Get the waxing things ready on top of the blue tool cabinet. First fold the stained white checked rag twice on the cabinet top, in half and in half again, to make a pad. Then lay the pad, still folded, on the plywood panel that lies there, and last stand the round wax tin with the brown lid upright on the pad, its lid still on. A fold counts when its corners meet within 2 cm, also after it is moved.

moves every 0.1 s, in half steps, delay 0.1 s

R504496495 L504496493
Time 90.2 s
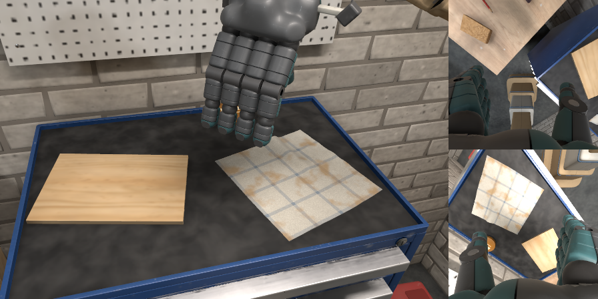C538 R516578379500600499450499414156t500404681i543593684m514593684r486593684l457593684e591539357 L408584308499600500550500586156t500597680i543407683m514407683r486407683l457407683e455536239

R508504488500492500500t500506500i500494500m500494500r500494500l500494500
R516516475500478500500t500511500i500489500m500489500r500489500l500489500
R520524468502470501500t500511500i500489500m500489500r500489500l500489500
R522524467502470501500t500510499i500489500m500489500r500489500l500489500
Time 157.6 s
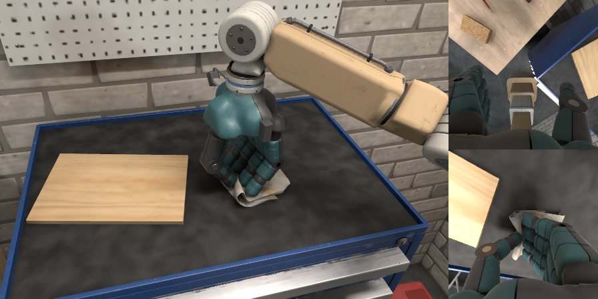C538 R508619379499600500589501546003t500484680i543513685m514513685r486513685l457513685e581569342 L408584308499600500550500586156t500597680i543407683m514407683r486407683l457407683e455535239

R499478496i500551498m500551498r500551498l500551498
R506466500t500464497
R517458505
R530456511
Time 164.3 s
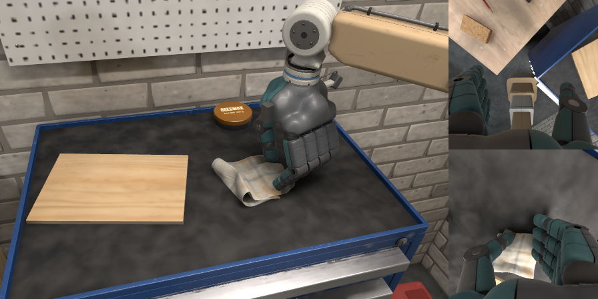C538 R532620389499600501561502421041t500465680i543532683m514532683r486532683l457532683e605554346 L408584308499600500550500586156t500597680i543407683m514407683r486407683l457407683e454535239

hold
R502498499
hold
R501500496
R501500496
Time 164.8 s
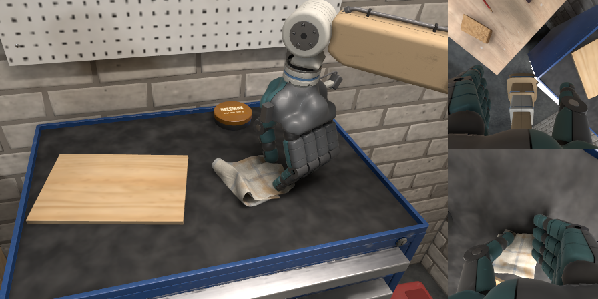C538 R532620389499600501561502421041t500465680i543532683m514532683r486532683l457532683e605554346 L408584308499600500550500586156t500597680i543407683m514407683r486407683l457407683e454535239

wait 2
R501496496
R501498496
R503500497
R503500497
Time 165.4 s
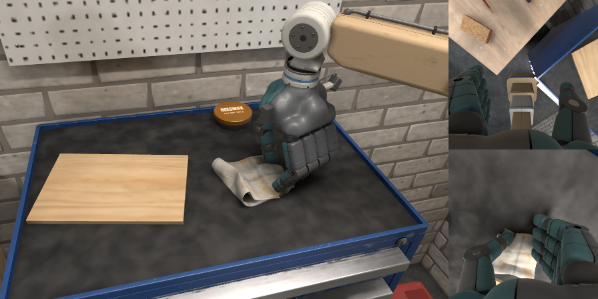C538 R532621389499600501561502421041t500465680i543532683m514532683r486532683l457532683e604555345 L408584308499600500550500586156t500597680i543407683m514407683r486407683l457407683e454535239

R503500497r500500501l500500501
Rr500501501l500501501
R501500498
hold
hold
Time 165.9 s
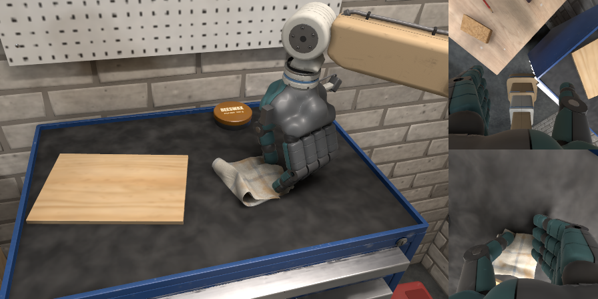C538 R532621389499600501561501421041t500465680i543532683m514532683r486532683l457532683e604555345 L408584308499600500550500586156t500597680i543407683m514407683r486407683l457407683e454535239

Rt500497500i500503500m500503500r500504501l500504501
R501500498501500498500t500491500i500509500m500509500r500511501l500511501
Rt500486500i500514500m500514500r500519500l500519500
Rt500486500i500513500m500513500r500521500l500521500
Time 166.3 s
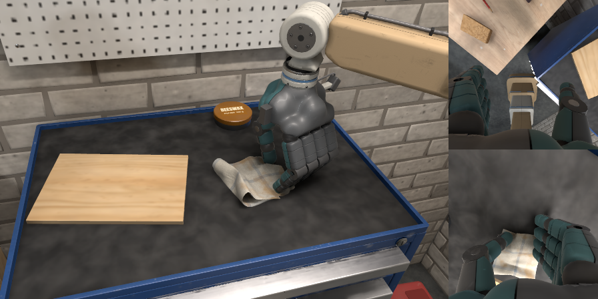C538 R531621389499600500561500421050t500461680i543537683m514537683r486537683l457537683e603555345 L408584308499600500550500586156t500597680i543407683m514407683r486407683l457407683e454535239

R501500496t500488500r500518500l500518500
R501498498t500491500r500513500l500513500
Rt500496500
R501500498t500499500r500507500l500507500
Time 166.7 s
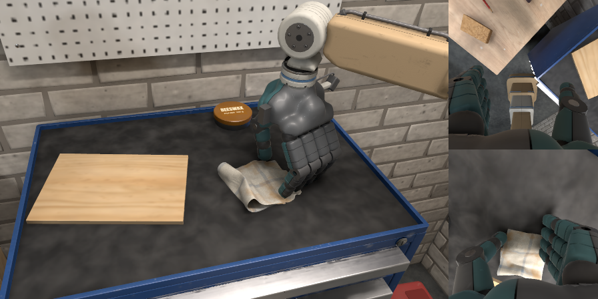C538 R531621390500600500561500421076t500449680i543551683m514551683r486551683l457551683e603556345 L408584308499600500550500586156t500597680i543407683m514407683r486407683l457407683e454535239

R501500498t500504500i500498500m500498500r500501500l500501500
R500500500t500509499i500496500m500496500r500497500l500497500
Rt500515498i500493500m500493500r500494500l500494500
Rt500513498i500493500m500493500r500493500l500493500
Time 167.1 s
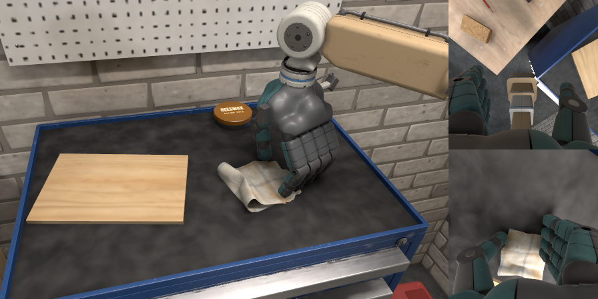C538 R531622390500600500561500421071t500453680i543550683m514550683r486550683l457550683e602556346 L408584308499600500550500586156t500597680i543407683m514407683r486407683l457407683e454535239

R501500498t500508499i500494500m500494500r500494500l500494500
Rt500504500i500495500m500495500r500495500l500495500
Rt500501501i500495500m500495500r500495500l500495500
hold
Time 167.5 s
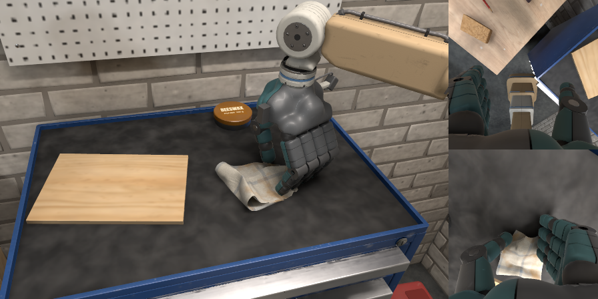C538 R531621390500600500561500421056t500462679i543544683m514544683r486544683l457544683e602556346 L408584308499600500551500586156t500597680i543407683m514407683r486407683l457407683e454535239

hold
Ri500498500m500498500r500498500l500498500
Rt500499500
R501492498t500508499i500495500m500495500r500495500l500495500
R501478498t500519495i500490499m500490499r500490499l500490499
R501472496t500530489i500485497m500485497r500485497l500485497
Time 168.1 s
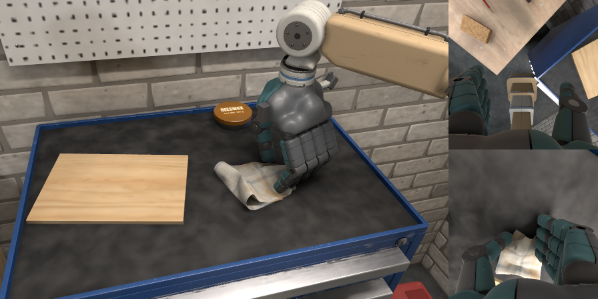C538 R531621390500600500561500421048t500465679i543539683m514539683r486539683l457539683e602556346 L408584308499600500550500586156t500597680i543407683m514407683r486407683l457407683e454535239

R504472495t500528489i500485497m500485497r500485497l500485497
R508478488500500500500t500520493i500488498m500488498r500488498l500488498
R511486476497502497500t500481507i500503502m500503502r500503502l500503502
R509492482t500476510
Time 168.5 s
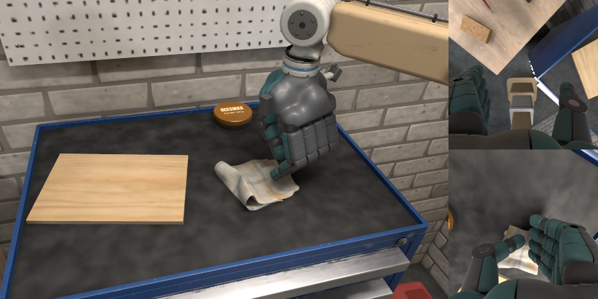C538 R532616389500600500561500421006t500491670i543523681m514523681r486523681l457523681e604552347 L408584308499600500550500586156t500597680i543407683m514407683r486407683l457407683e454535239

hold
Ri500503501m500503501r500503501l500503501
R501496496t500495502i500500501m500500501r500500501l500500501
R503496497500490500500
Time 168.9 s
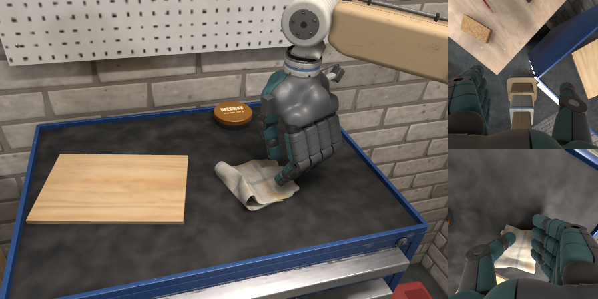C538 R532616387501600499560499420035t500469680i543530683m514530683r486530683l457530683e604552347 L408584308499600500550500586156t500597680i543407683m514407683r486407683l457407683e454535239

R502496501501480498500i500499500m500499500r500499500l500499500
R503498503501476496500
R501498504501474498500
R501498504501474498500
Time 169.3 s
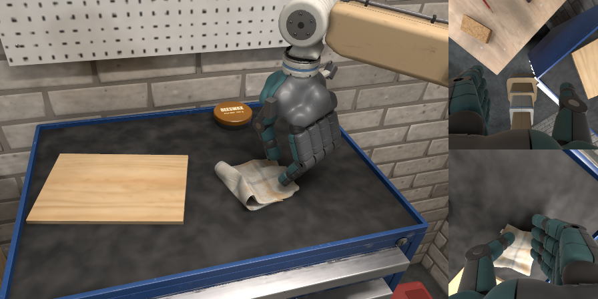C538 R533616388503600499572497430036t500468681i543529684m514529684r486529684l457529684e603553347 L408584308499600500550500586156t500597680i543407683m514407683r486407683l457407683e454535239

R503498503501476498500 L504496493
R502496501502484499500
hold
R501496496500498500500
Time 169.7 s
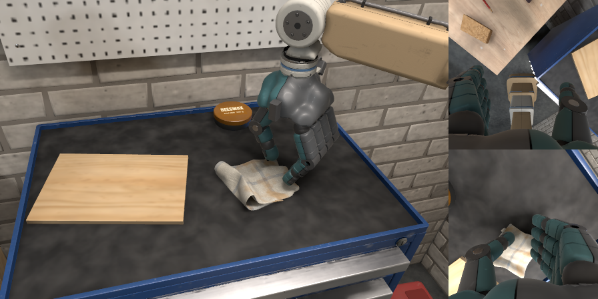C538 R533617390504600500581497442035t500468681i543529683m514529683r486529683l457529683e602554347 L408584308499600500550500586156t500597680i543407683m514407683r486407683l457407683e454535239

hold
hold
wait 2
R503498497
R503506497502502501500
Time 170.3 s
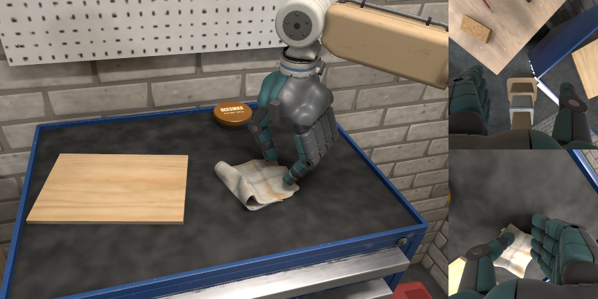C538 R533617390504600500582497442035t500468681i543529683m514529683r486529683l457529683e602554347 L408584308499600500550500586156t500597680i543407683m514407683r486407683l457407683e454535239

R503512497
R503508497
R503502497
R501500496
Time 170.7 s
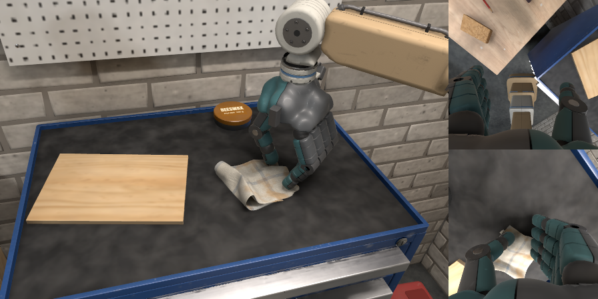C538 R533619390504600500581497442035t500468681i543529683m514529683r486529683l457529683e602555346 L408584308499600500550500586156t500597680i543407683m514407683r486407683l457407683e454535239

R501500496
hold
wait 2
R503498497
hold
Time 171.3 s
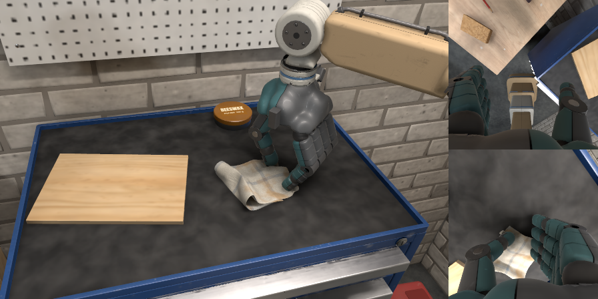C538 R533620390504600500581497442035t500468681i543529683m514529683r486529683l457529683e602556346 L408584308499600500550500586156t500597680i543407683m514407683r486407683l457407683e454535239

R501500496
R501500498
hold
hold
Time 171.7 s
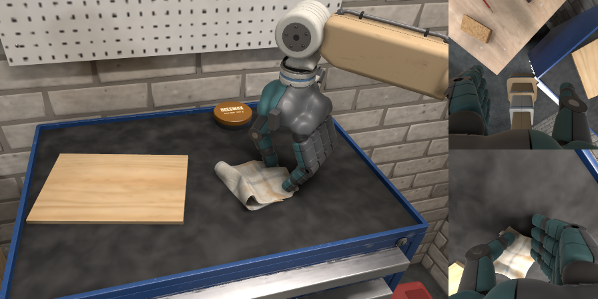C538 R533621390504600501581497442035t500468681i543529683m514529683r486529683l457529683e602556346 L408584308499600500550500586156t500597680i543407683m514407683r486407683l457407683e454535239

R503498497
hold
R503500497
Rt500500499
hold
hold
Rt500499500
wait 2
Rt500499501
R501498496502500499500
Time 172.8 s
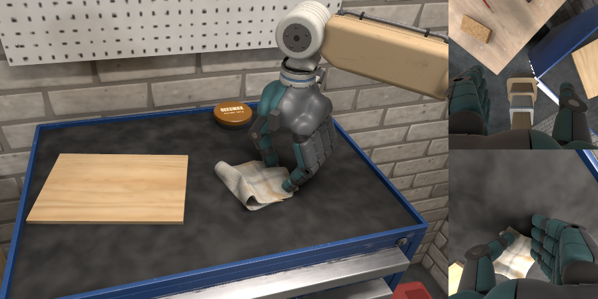C538 R533621390503600501581498442035t500468680i543529683m514529683r486529683l457529683e602556345 L408584308499600500550500586156t500597680i543407683m514407683r486407683l457407683e454535239

R501500496
hold
hold
hold
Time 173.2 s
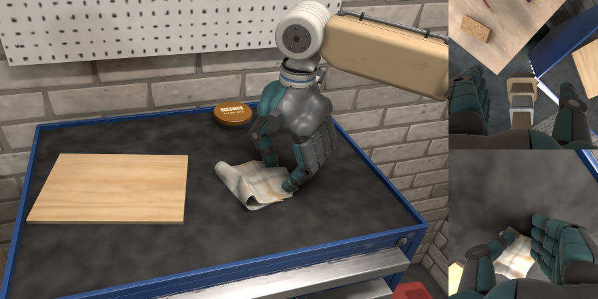C538 R533621389504600502581498442035t500468680i543529683m514529683r486529683l457529683e602557345 L409584308499600500551500586156t500597680i543407683m514407683r486407683l457407683e454535239

hold
R501500496502500501500
Rt500499501l500501500
R502500499502500501500
hold
